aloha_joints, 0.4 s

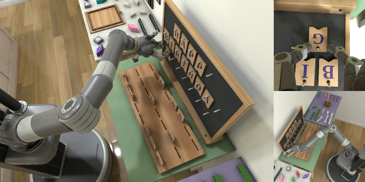R joints 9 62 82 96 -141 73 -26, 715 440 149, 79 27 -54, -32 95 0, 38, tips 0 -32 176, 30 124 157, 0 29 178, -30 122 159. Torso joints 548. Base. Camera 630 -249 851, -7 53 -85, 100 0 -8
[0.163, 1.083, 1.428, 1.674, -2.458, 1.278, -0.461, 0.25, 0.000, -0.032, 0.176, 0.030, 0.124, 0.157, 0.000, 0.029, 0.178, -0.030, 0.122, 0.159, 0.548, 0.000, 0.000, 0.000]

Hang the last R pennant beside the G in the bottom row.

[0.298, 1.028, 1.513, 1.896, -2.435, 1.343, -0.419, 0.25, 0.000, -0.031, 0.176, 0.030, 0.125, 0.157, 0.000, 0.030, 0.178, -0.030, 0.126, 0.156, 0.549, 0.000, 0.000, 0.000]
